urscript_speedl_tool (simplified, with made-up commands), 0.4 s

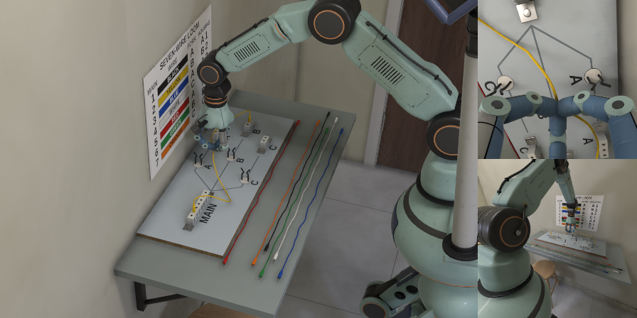R -42 1164 1561, 1 100 0, -46 1 89, 0, tips 0 -7 134, 6 4 134, -6 4 134. Base. Camera 1254, 1 61 79, 100 -2 0

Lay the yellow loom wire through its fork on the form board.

speedl(in_tool([0.011, -0.031, -0.001, -0.01, -0.01, 0.99]), a=5)
rq_move(255)
set_thumb([0.000, 0.000, 0.000])
set_index([0.000, 0.000, 0.000])
set_middle([0.000, 0.000, 0.000])
set_base([0.000, 0.000, 0.000])
